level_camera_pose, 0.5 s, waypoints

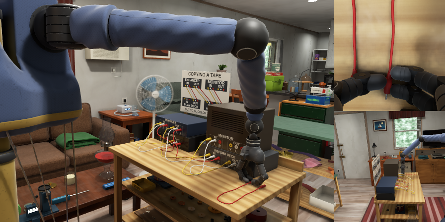R 394 516 1099, 2 100 -3, -59 3 81, 5, tips 0 -16 158, 15 11 160, -15 12 160. Base. Camera 1319, 1 18 98, 100 -3 0
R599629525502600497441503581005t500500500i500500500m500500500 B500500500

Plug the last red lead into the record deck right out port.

R598621526501600499441502581000t500503498i500499499m500496499
